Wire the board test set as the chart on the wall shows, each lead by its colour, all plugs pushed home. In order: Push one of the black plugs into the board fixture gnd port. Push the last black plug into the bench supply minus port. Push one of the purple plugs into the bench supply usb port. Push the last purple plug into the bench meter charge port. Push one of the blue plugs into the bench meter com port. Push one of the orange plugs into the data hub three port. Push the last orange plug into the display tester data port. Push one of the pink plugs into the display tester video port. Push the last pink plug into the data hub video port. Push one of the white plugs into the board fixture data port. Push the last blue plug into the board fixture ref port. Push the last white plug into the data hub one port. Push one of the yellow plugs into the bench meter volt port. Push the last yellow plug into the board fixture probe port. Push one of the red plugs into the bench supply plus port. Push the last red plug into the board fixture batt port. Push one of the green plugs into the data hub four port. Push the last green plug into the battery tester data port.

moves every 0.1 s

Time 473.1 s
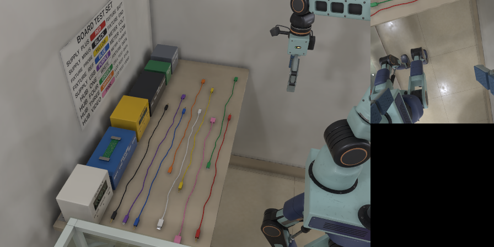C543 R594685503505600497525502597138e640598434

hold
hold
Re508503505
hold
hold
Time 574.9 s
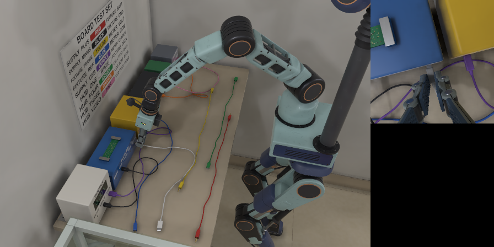C543 R457755494476597506525501597012e538628477

R496500501
hold
R497499500
hold
R496499501
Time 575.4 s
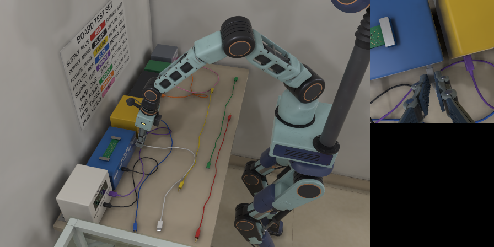C543 R457755494476597506525500597012e538628476

hold
hold
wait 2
R496499501500500501500
R495499501
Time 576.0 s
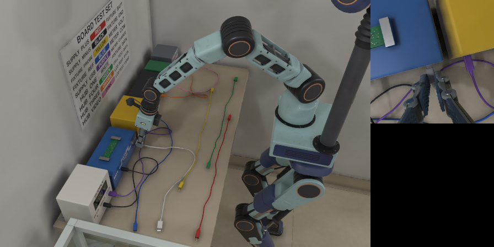C543 R457755494477597505525501597012e537628477

R494499502500500500500
R493499502
R492500502
R493500502500500501500
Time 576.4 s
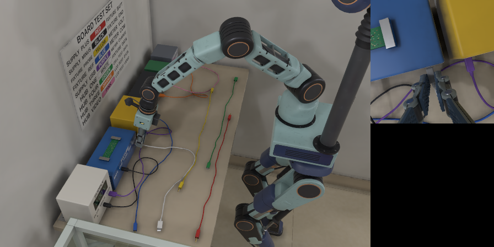C543 R456755494479598505525501597012e537629477

R492500503
R492500503500500500500
R491500503
R491499503500500501500
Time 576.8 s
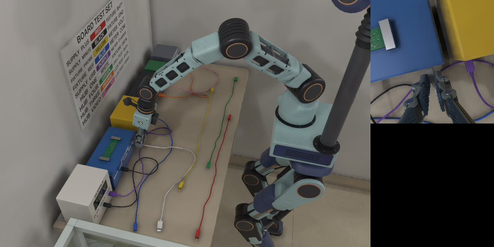C543 R456754494481598504525501597012e536630477

R492499503500500501500
R492499503500500501500
R494500502500500500500
R493500503
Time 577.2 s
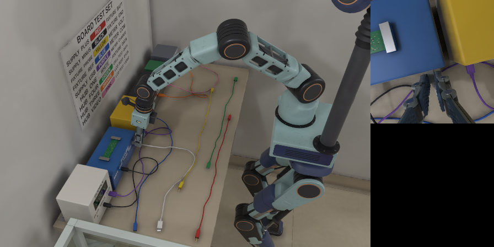C543 R455754494483599503525501597012e535631478

R492500503501500501500
R492500503500500500500
R491500503
R491500503500500501500
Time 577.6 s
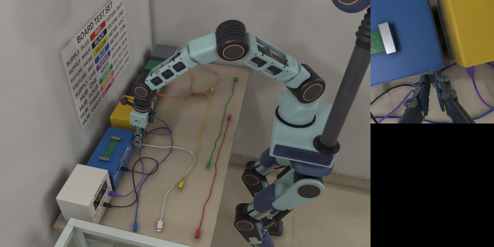C543 R455754494486599503525501597012e534632479

R491499503501500501500
R492499503500500501500
R491499503500500501500
R491500503500500501500
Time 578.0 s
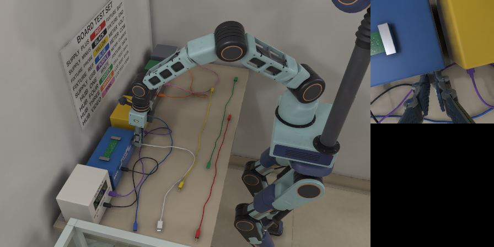C543 R455754494489599502525501597012e533633479

R491500503500500501500
R492499503500500501500
hold
R491499503501500502500
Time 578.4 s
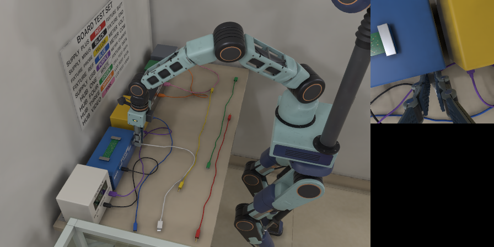C543 R455754494491600502525501597012e532634479

R499501500500500500500
hold
hold
hold
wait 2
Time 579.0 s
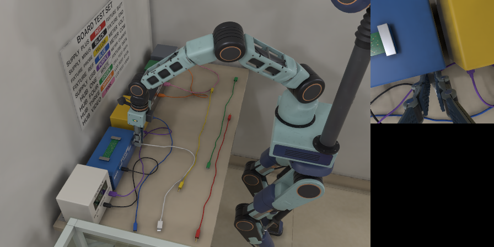C543 R455754494491600502525501597012e532634479

R497501501
R494501502
R493501502
R492501502
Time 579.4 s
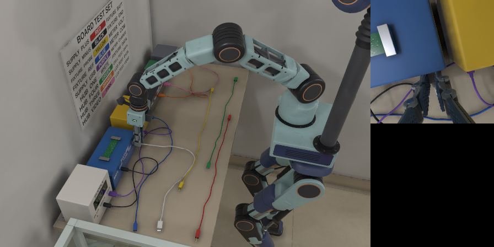C543 R455754494492600501525501597012e532635480

R491501502
hold
hold
R494501502
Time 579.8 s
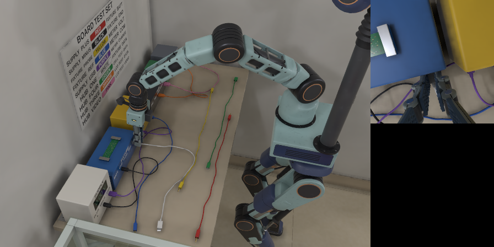C543 R455754494493600501525501597012e531635480

R497501501500500502511
R498501501
R500502500500500501500
hold
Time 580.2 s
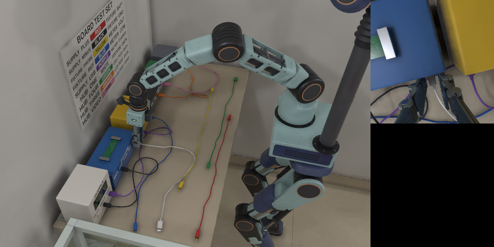C543 R454754495491600501525501597023e532635480

R501498499
R503487498
R505476493500498500500
R506472479501491501500
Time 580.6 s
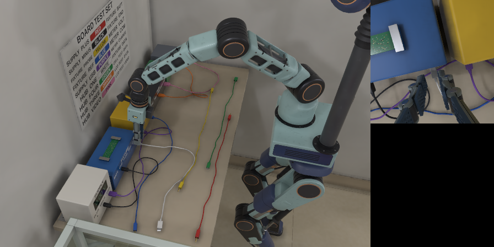C543 R455747492490599501522501598023e535631479

R506476465501482501497
R505485455500476501500
R503493454500473501500
R502498455500472501500
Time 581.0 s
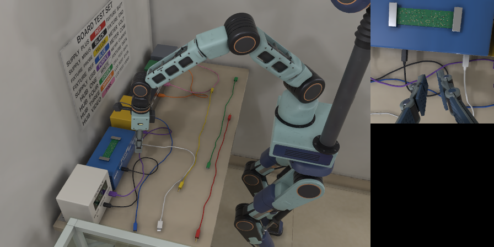C543 R457741473488599497485501599020e540626476

R501498458500472502500
R501499459499472502500
R501500460499471502500
R501502461499471502500
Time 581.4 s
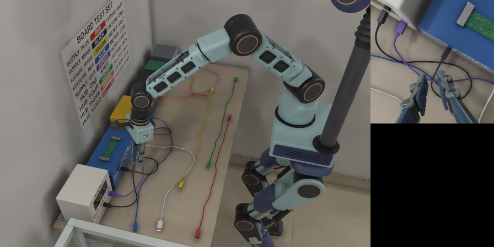C543 R458741455488599491445500583020e541626475

R500503462498472502500
R500504462498472501500e493509497
R500505461498471501500e491512496
R500506460498471501500e490514497
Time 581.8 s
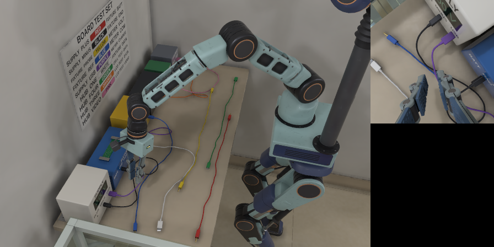C543 R458743438491598484415501552020e538630473

R500508460497471501500e488517496
R500508459497472501500e487521494
R500509456497473501500
R500508458498476501500
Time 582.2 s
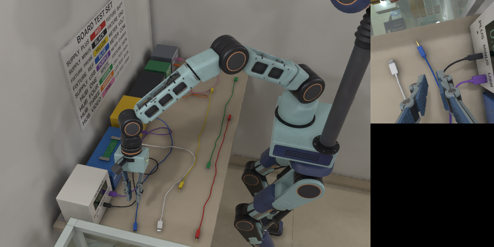C543 R458746422497598478402501518020e532639470

R500508459498478500500
R501507465498483500500
R500506474498489500500
R500502485499494501500
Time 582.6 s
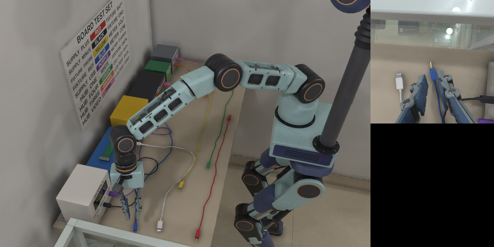C543 R458749407504597476400502490020e528651465

R500501495
hold
hold
hold
hold
